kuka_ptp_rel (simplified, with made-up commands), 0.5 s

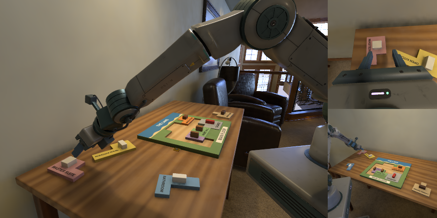R joints -91 54 -17 77 140 -13 67, 254 738 76, 42 57 -70, 81 -58 1, 55. Torso joints 478. Camera -272 588 347, 94 -18 -27, -19 -98 1

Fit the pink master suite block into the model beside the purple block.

PTP_REL {A1 0.69, A2 1.41, A3 1.71, A4 -3.10, A5 0.26, A6 -2.29, A7 -0.75}
